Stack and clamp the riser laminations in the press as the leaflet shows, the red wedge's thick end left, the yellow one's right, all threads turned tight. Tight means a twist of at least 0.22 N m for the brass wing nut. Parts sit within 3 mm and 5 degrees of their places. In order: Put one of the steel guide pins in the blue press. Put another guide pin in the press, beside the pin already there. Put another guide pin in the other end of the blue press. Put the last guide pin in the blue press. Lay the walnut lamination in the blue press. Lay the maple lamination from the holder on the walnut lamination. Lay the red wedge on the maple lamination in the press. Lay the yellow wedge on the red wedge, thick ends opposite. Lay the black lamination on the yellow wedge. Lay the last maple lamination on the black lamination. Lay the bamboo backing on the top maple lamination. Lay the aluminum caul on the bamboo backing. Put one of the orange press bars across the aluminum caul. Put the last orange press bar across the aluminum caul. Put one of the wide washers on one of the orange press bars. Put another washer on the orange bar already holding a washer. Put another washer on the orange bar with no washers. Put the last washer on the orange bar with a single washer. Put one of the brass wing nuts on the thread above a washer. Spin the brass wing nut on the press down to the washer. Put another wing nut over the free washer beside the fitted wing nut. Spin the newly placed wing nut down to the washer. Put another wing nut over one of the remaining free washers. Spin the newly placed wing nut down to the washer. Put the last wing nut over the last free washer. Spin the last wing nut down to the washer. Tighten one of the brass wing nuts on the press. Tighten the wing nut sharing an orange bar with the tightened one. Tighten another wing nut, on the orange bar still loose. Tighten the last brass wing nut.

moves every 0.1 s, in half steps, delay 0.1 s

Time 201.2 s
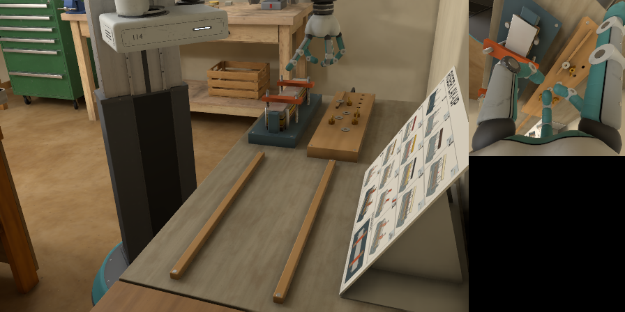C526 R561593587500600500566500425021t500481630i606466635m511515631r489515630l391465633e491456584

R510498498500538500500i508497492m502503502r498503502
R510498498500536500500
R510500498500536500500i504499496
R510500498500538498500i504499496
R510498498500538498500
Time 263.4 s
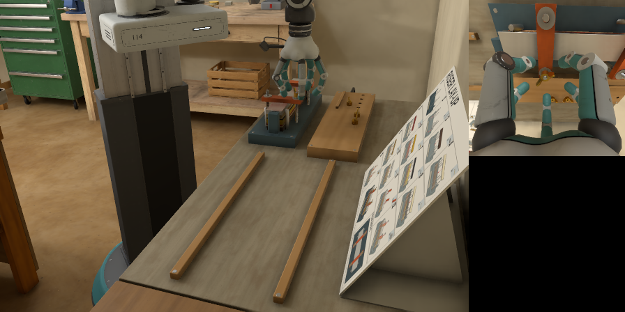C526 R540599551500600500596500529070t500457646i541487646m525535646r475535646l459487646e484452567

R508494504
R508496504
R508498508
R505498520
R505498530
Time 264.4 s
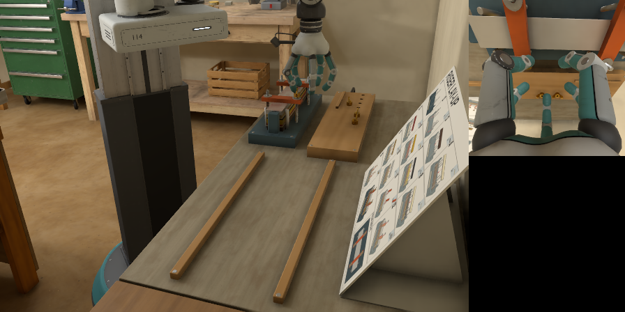C526 R550599558500600500596500529072t500454647i541487646m525535646r475535646l459487646e489455571

R523498473t500504500
R509498464t500505499
R493498462
R477500467
R467500477
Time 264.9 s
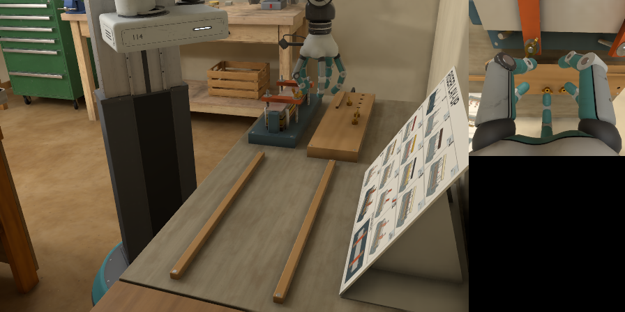C526 R552599550500600500596500528067t500461646i541487646m525535646r475535646l459487646e490456567

R460500493t500497501
R460498507t500496501
R467498521t500495502
R475500533t500495501
R491498538t500495501
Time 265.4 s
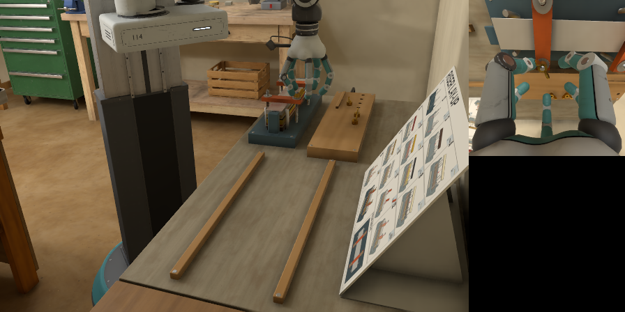C526 R543599552500600500596500529069t500458647i541487646m525535646r475535646l459487646e486453568

R507498536
R521498531
R529500519t500502500
R534498503
R532498491t500504499
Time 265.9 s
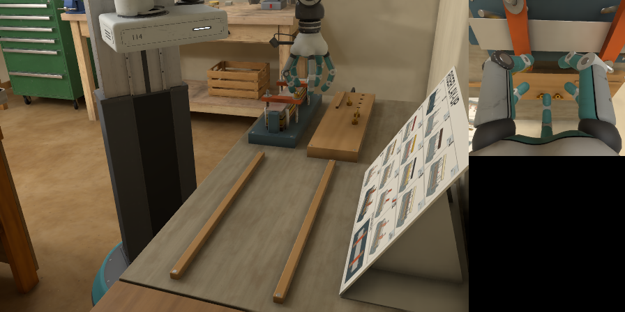C526 R548599558500600500596500529073t500453647i541487646m525535646r475535646l459487646e488454571

R527498477t500505499
R517498466t500506499
R501498462t500506499
R485498464
R471498471
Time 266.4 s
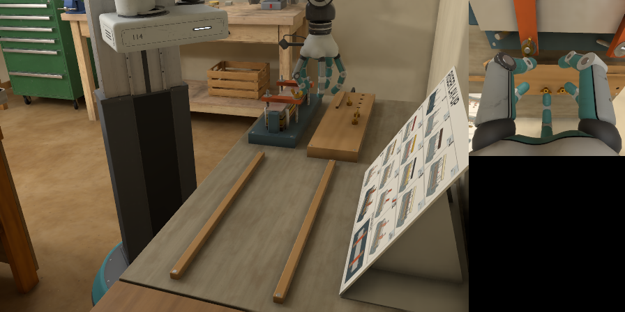C526 R553599552500600500596500528067t500460646i541487646m525535646r475535646l459487646e490457568

R462500483
R460500501t500496501
R462500515t500495501
R471498527t500494501
R483498536t500495501
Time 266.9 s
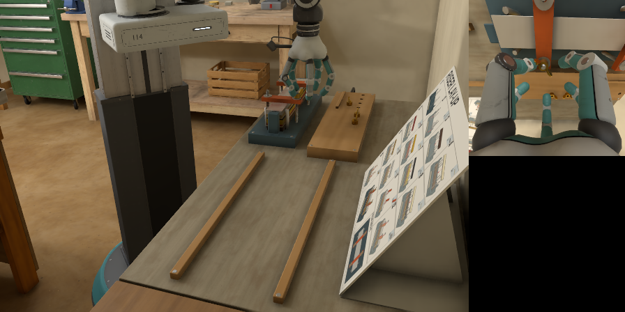C526 R543599551500600500596500529068t500459646i541487646m525535646r475535646l459487646e486453567

R501498538t500496501
R513500534
R525500525
R534498513t500502500
R534498497t500503499
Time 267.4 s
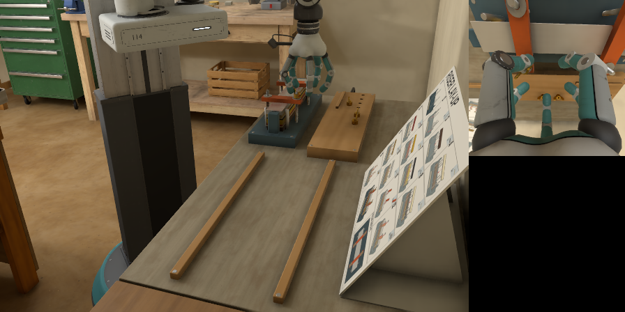C526 R547599558500600500596500529072t500453647i541487646m525535646r475535646l459487646e488454570

R531498483t500505499
R521498471
R509498462t500506499
R493498462
R479498465
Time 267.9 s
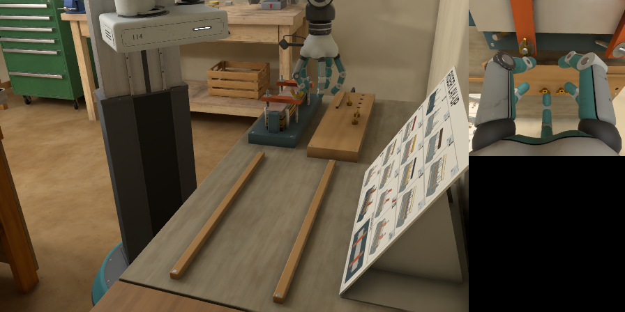C526 R553599551500600500596500528067t500460646i541487646m525535646r475535646l459487646e490457567

R467498479
R458500493
R460500509t500496501
R465498519t500495501
R477498517t500494501
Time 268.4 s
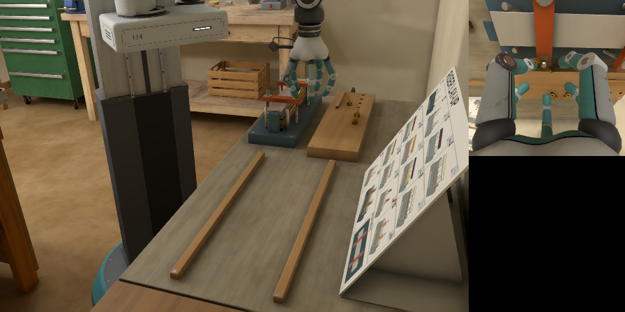C526 R545599549501600500596499529067t500461646i541487646m525535646r475535646l459487646e487454566

Rt500495501
hold
hold
R498498516
R497498530
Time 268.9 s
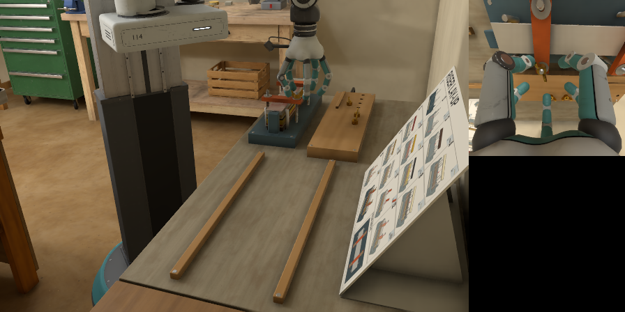C526 R543599551500600500596500529071t500455647i541487646m525535646r475535646l459487646e486453567

R497498526t500502500
hold
Rt500504499
Rt500504499
R498496500t500505499
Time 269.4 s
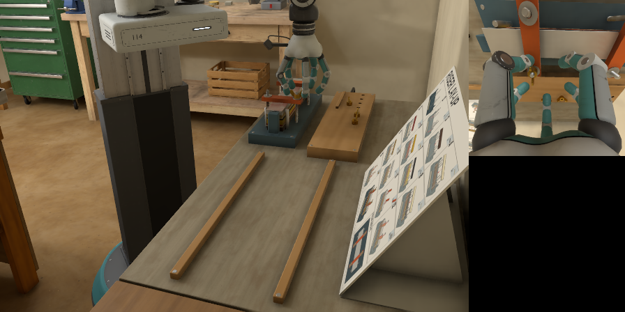C526 R543599555500600500596500529072t500454647i541487646m525535646r475535646l459487646e486453569

R498484500t500505499
R502468498500494500500t500502499i499500500m499499500r501499500l501500500
R512460494500472500500i495501500m497496500r503496500l504501500
R524460491500448500500t500499500i492502500m495493500r505493500l508503500
R538472487500424500500i496501500m497496500r503496500l504501500
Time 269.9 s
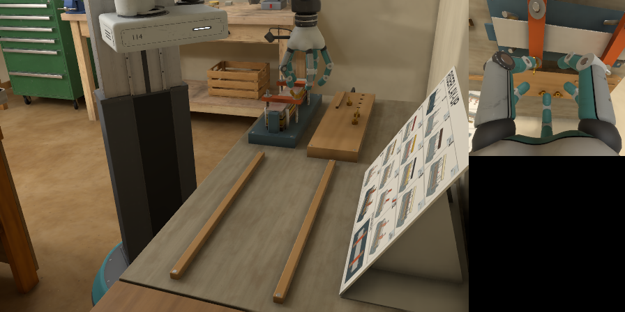C526 R545593555500600500591500542067t500457646i539487646m524533646r476533646l461487646e483451570

R549486483498406500500i496502500m497496500r503496500l504501500
R551498482498398500500i498501500m499499500r501499500
R549504481500396500500t500509498i489504496m493491496r507491496l511504496
R549520481500398500500t500501500i499500500m500499500r500499500l501500500
R549534483500398500500t500503501i499500501m500499501r500499501l502501501
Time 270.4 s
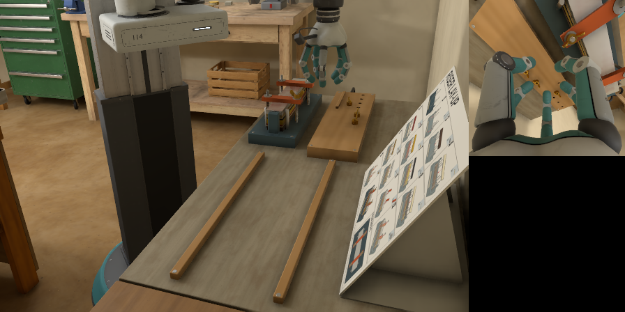C526 R559592550500600500523500597052t500460646i530490645m518525645r482525645l470490645e488455568

R551542484500398500500t500503501i502499502m502502502r498502502
R549542483500398498500l500500501
R545540483500402498500t500506500
R542536485498410498500t500506498i492503497m495493497r505493497l508503497
R534532487498428498500t500516494i478507490m486481490r514481490l522507490
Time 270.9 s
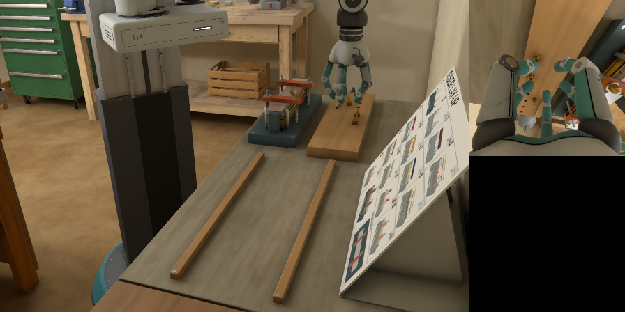C526 R574604545499600500429500570049t500466647i530490646m519526646r481526646l470490646e503471564

R524528491500448498500t500502500i501500500m500501500r500501500l499500500
R512524494500470498500r496506503
R502520500500488498500m508511505
R498510502t500497501
hold
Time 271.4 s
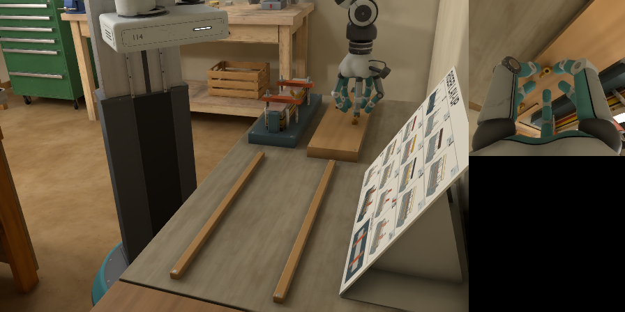C526 R578611543500600500413500549047t500468646i530490646m518526646r481526647l470490646e506477562

hold
R496498500
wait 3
R498502500t500503500i498501500m498498500r502497500l503501500
R500508498t500501500i499500500m499499500r502498499l502500500
R500514498t500505498i494502498m496494498r505493497l507502498
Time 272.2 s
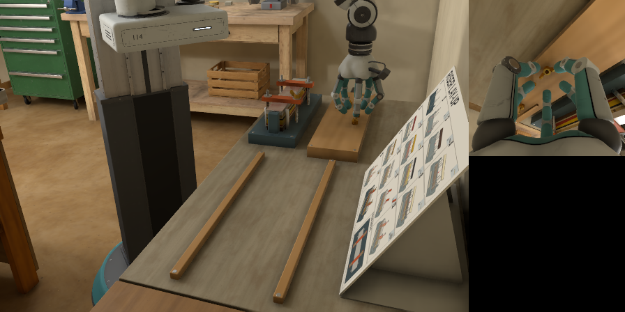C526 R578612543500600500413500549045t500469646i530490646m518525646r482525647l471491646e507478562

R500518498t500502500i499500500m499498500r501499500l501500500
R498522498t500501500i499500500m499499500r501499500l501501500
R498522500t500504499i495502498m497495498r503496498l505502498
R498520500t500500501i500500501m500501501r499501501l499500501
R498514502t500502499i497501499m498497499r502497499l503501499
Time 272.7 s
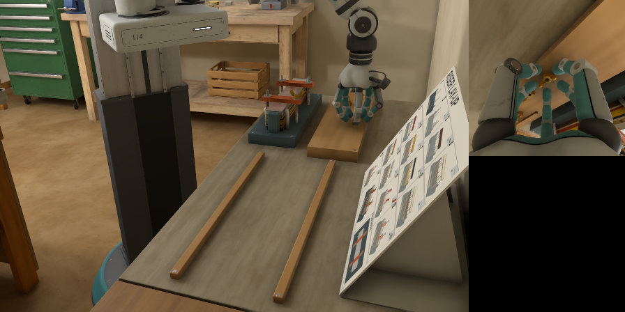C526 R578618542500600500413500549036t500473645i526492645m515521645r485521645l475492645e509481561

R496508502t500498501i502499502m502503502r498503502l497499502
hold
hold
R498498500500500502500t500500501i499500500m500499500r500499500l501500500
Rt500504500i496501500m497496500r503496500l505501500
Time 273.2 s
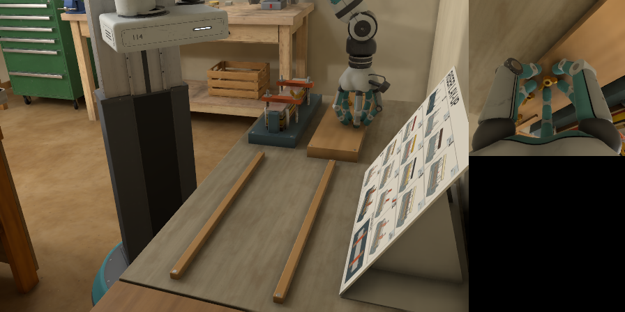C526 R578619542500600500413500549040t500471646i527491647m516523647r484523647l473492647e510483561

Ri495502500
Rt500505500m497496500r503496500
Rt500499500i495502500m497496500r503496500l505502500
Rt500499500i495502500m497496500r503496500l505502500
Ri495501500m497496500r503496500l505502500
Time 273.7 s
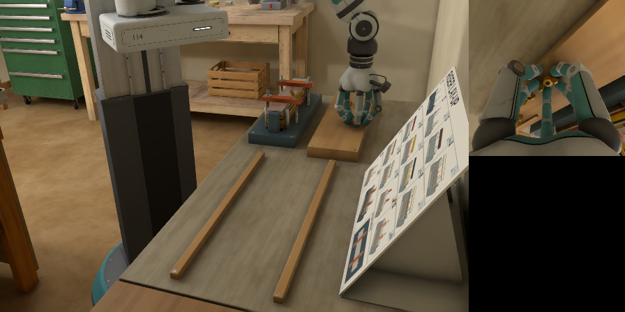C526 R578619542499600500413500549029t500473647i521493647m512517647r488517647l480493647e510483561

Ri495502500m497496500r503496500l505502500
Ri495502500m497496500r503496500l505502500
Ri495502500m497496500r500499500l505502500
Ri494502500m500500499l506502500
Ri493502499m500500499r500500499l506502499
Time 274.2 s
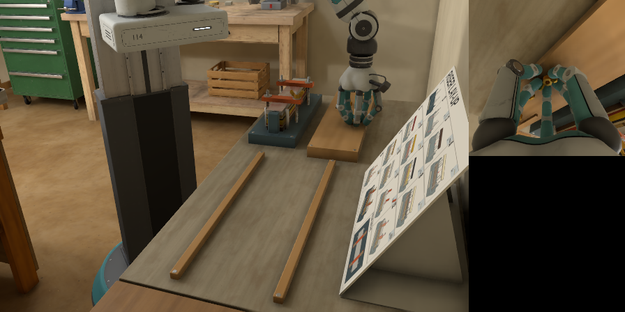C526 R578619542499600500413499549025t500473647i516494648m510514648r489515648l485495647e510483561

Ri493503499
Ri493503499l501501499
Rt500502499i497502498m499498499r502498499l503502498
Rt500506498i492503495m495493496r505493496l509503495
Rt500510496i488505491m492488493r509488493l515505492
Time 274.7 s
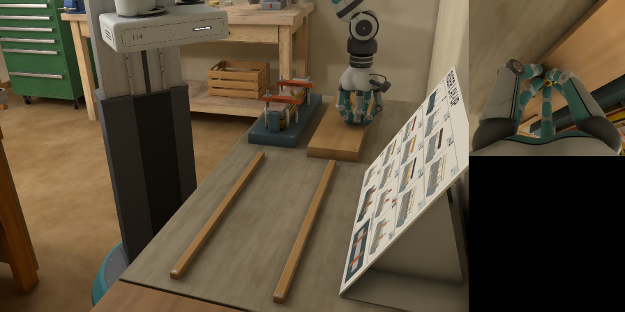C526 R578619542499600500413500549026t500474646i511495647m511515647r489516647l487496647e510483561

Rt500510496i485506490m490486491r510486491l517506490
Ri485506490
hold
Rl516507490
Rm490490492
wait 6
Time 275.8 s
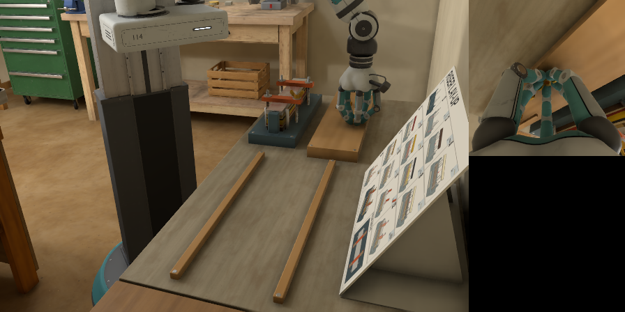C526 R578619542499600500413499549015t500484642i510494647m510511646r490513646l488495647e510483561

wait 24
R498484500
R496468500
R494456502m491490492
R486450506
R468444509500504500500
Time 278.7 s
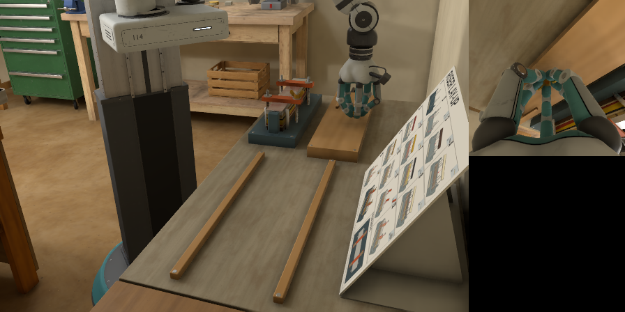C526 R577611543499600500413500549014t500484642i510494647m510510645r490512646l488494647e506477562

R444440514500506500500
R421436520500508500500
R405432523500510500500
R397434525500512500500
R393442527500512502500
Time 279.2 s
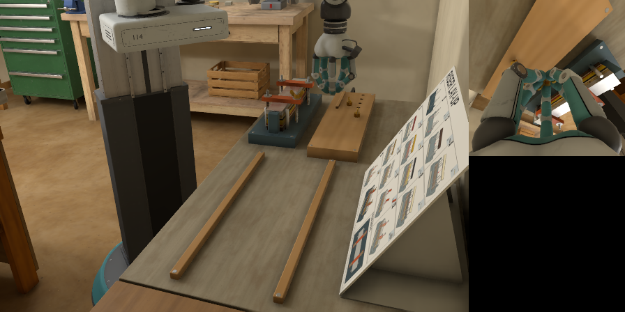C526 R556594548500600500418501557014t500484642i510494647m510510645r490512646l488493647e489456567

R389464529500512502500
R385486529500514502500
R389500529500514502500
R401506525500510502500
R421510520500508500500
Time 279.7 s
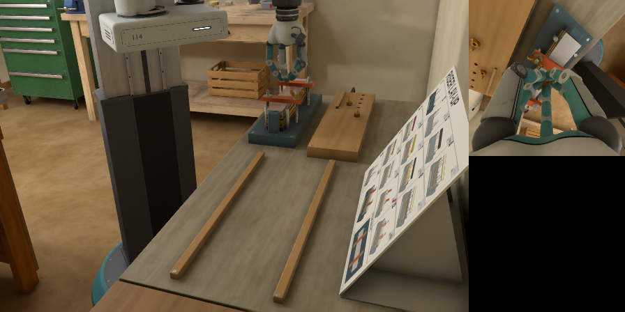C526 R527590555500600499425501566014t500484642i510494647m510510645r490512646l488493647e471443571

R444512512502506500500
R470516507
R488518504500502502500
R496512502
hold
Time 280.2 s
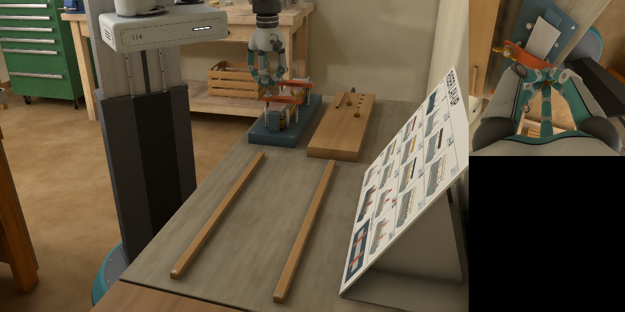C526 R519594557499600500427500568014t500484642i510494647m510510645r490512646l488493647e470443571

hold
hold
hold
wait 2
R496504500
R496510500
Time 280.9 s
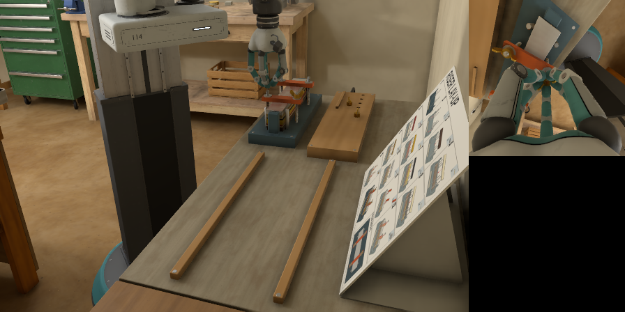C526 R519595557499600500427500568014t500484642i510494647m510510645r490512646l488493647e471443571

R496510500
R498508500
R498506500
R498506500
hold
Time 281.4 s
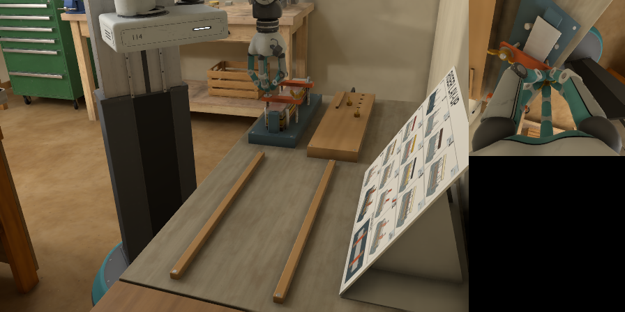C526 R519597557499600500427500568014t500484642i510494647m510510645r490512646l488493647e473444571

hold
hold
R496504500
R496510500
R498512500
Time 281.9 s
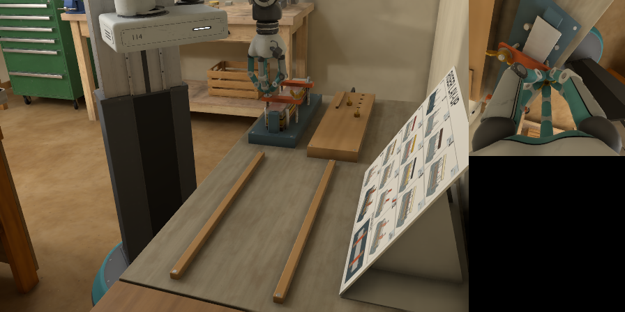C526 R519599557499600500427500568014t500484642i510494647m510510645r490512646l488493647e474445570

R498508500
R498504500
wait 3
Rt500497501i491505493m494495495r506494494l510506493
Rt500486503i509499499m504509500r496507499l492500498
Rt500476504i526494500m513521501r487519501l475495500
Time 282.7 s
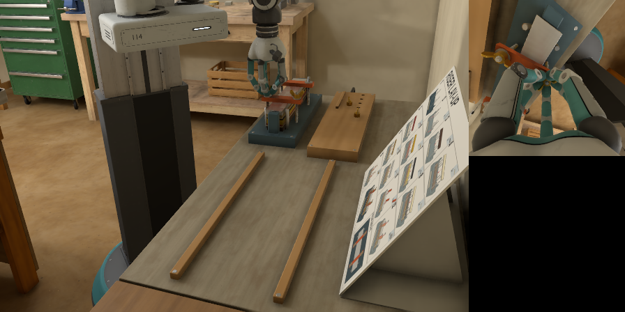C526 R519600557500600500427500568015t500484643i510494647m510511645r490512646l488494647e476446570

Rt500477503i530492501m515523502r485522502l471493501
Ri525493501r487518502l472493501
Ri513496500r494509500l487496500
hold
hold
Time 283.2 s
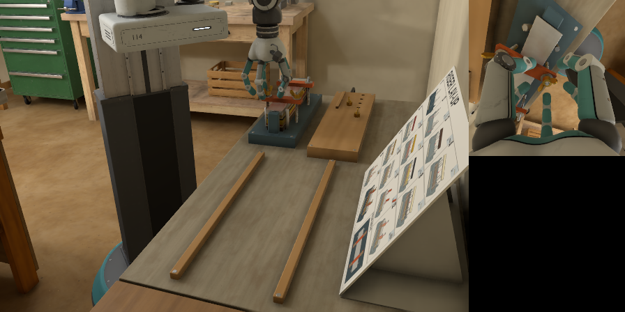C526 R519601557499600500427500568068t500458647i539487647m524534647r475534647l459487647e476446570

Rl501500500
hold
hold
R498496500
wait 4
R498498502
hold
hold
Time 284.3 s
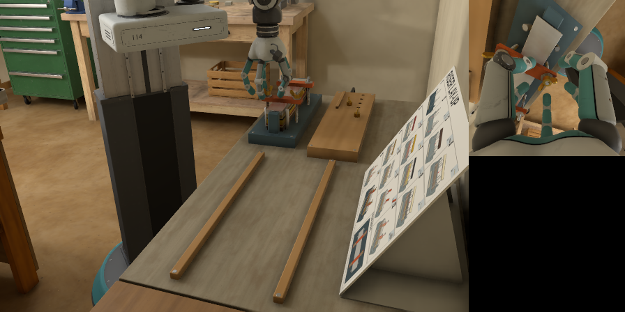C526 R519600557499600500427500568069t500458647i541487646m525535647r475535646l459487647e476446570

hold
R496498500
hold
R496496502
R496496504
R494496506
R490496508
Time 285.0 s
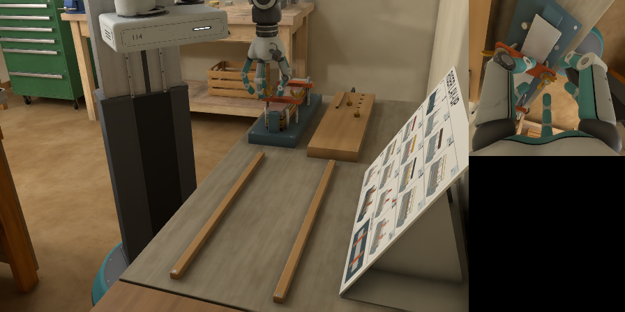C526 R518600558499600500427500568069t500458647i541487646m525535647r475535646l459487647e475446570

R490496508
R490496508
R490496508
R490496508
R490496508
